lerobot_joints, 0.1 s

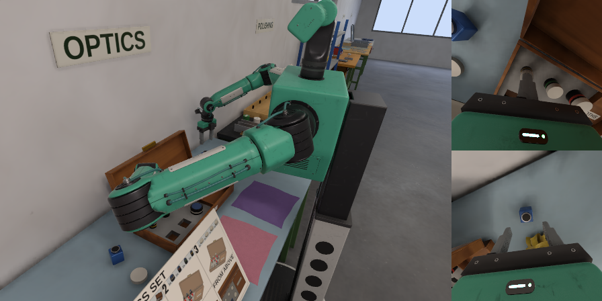R joints 80 61 -107 98 -99 65 -120, 553 -391 130, 1 0 -100, -34 -94 -1, 68. L joints 70 43 -102 100 -110 68 -108, 532 216 73, 0 -1 -100, 18 -98 0, 0. Torso joints 777. Base. Camera 46 898 829, 25 -84 -48, -95 -32 6
{"right_j1.pos": 80.3, "right_j2.pos": 61.0, "right_j3.pos": -106.9, "right_j4.pos": 98.1, "right_j5.pos": -99.2, "right_j6.pos": 65.1, "right_j7.pos": -120.4, "right_grip.pos": 62, "left_j1.pos": 69.6, "left_j2.pos": 43.3, "left_j3.pos": -101.5, "left_j4.pos": 99.9, "left_j5.pos": -110.1, "left_j6.pos": 67.9, "left_j7.pos": -107.9, "left_grip.pos": 0, "t1.pos": 776.8, "forward.pos": 0.0, "left.pos": 0.0, "turn_left.pos": 0.0}

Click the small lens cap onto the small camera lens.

{"right_j1.pos": 80.3, "right_j2.pos": 60.8, "right_j3.pos": -106.9, "right_j4.pos": 97.9, "right_j5.pos": -99.1, "right_j6.pos": 65.1, "right_j7.pos": -120.5, "right_grip.pos": 62, "left_j1.pos": 68.6, "left_j2.pos": 42.8, "left_j3.pos": -101.8, "left_j4.pos": 98.6, "left_j5.pos": -110.6, "left_j6.pos": 67.0, "left_j7.pos": -108.2, "left_grip.pos": 0, "t1.pos": 776.5, "forward.pos": 0.0, "left.pos": -0.1, "turn_left.pos": 0.0}
